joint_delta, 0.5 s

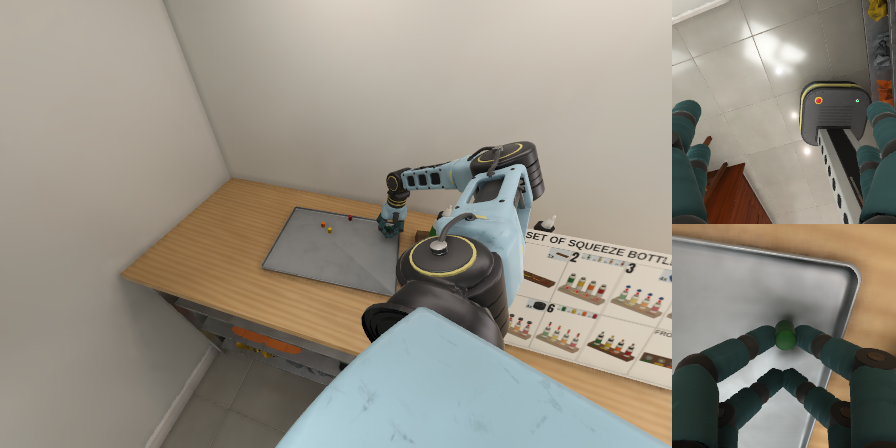R joints 61 99 -98 78 104 -56 124, 274 -649 28, 0 0 -100, -86 -51 0, 9, tips 19 -11 130, 19 14 130, -19 4 130, -19 -6 130. L joints 105 70 -94 103 -83 98 -57, 455 341 265, 0 0 -100, 0 -100 0, 112, tips 19 66 131, 19 -66 131, -19 -66 131, -19 66 131. Torso joints 782. Base. Head -54 44. Camera 100 -68 626, 42 -58 -70, -81 -58 0

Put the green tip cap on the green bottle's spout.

R567654578611459357461491t500511495i500481492m500482490r500517491 L499501500501499499500500 T501 B500500500 E501500
